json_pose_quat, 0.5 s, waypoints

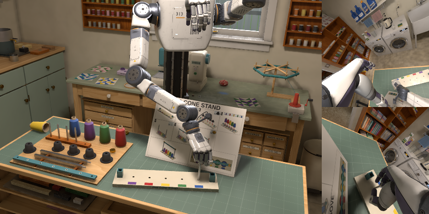R 636 -40 76, 3 0 -100, 94 34 3, 9, tips 18 30 107, 18 64 108, 6 44 75, -10 40 66, -22 39 60. L 554 -96 636, 0 0 -100, -100 0 0, 96, tips 15 12 123, 21 -106 124, 4 -106 125, -13 -107 122, -28 -104 102. Base. Camera 1739 -423 840, -90 16 -40, 17 99 2
{"right": {"position": [0.636, -0.040, 0.076], "rotation": [0.014, 0.576, 0.817, 0.010], "gripper": 0.009, "thumb": [0.018, 0.030, 0.107], "index": [0.018, 0.064, 0.108], "middle": [0.006, 0.044, 0.075], "ring": [-0.010, 0.040, 0.066], "little": [-0.022, 0.039, 0.060]}, "left": {"position": [0.554, -0.096, 0.636], "rotation": [0.000, -0.707, 0.707, -0.001], "gripper": 0.096, "thumb": [0.015, 0.012, 0.123], "index": [0.021, -0.106, 0.124], "middle": [0.004, -0.106, 0.125], "ring": [-0.013, -0.107, 0.122], "little": [-0.028, -0.104, 0.102]}, "base": [0.000, 0.000, 0.000]}

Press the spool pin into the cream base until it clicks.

{"right": {"position": [0.634, -0.043, 0.068], "rotation": [0.002, 0.578, 0.816, 0.002], "thumb": [0.018, 0.029, 0.107], "ring": [-0.010, 0.040, 0.067], "little": [-0.021, 0.039, 0.059]}, "left": {"position": [0.558, -0.096, 0.634], "rotation": [-0.001, -0.707, 0.707, 0.000]}}
